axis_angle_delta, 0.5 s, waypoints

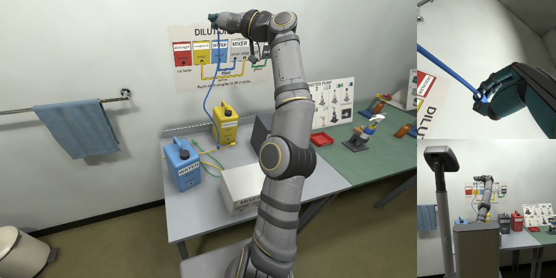R 621 -68 595, 99 -1 -14, 6 94 33, 12, tips 13 25 104, 21 48 106, 6 52 105. Base. Camera 21 135 658, 73 -21 -65, -27 -96 0

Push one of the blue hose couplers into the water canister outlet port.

position: 0.0 0.0 0.0; rotation: -0.91 0.40 -0.08 0.5; gripper: 0.1; thumb: 0.4 1.8 -0.6; index: -0.4 -1.4 -0.6; middle: -0.1 -0.6 -0.2
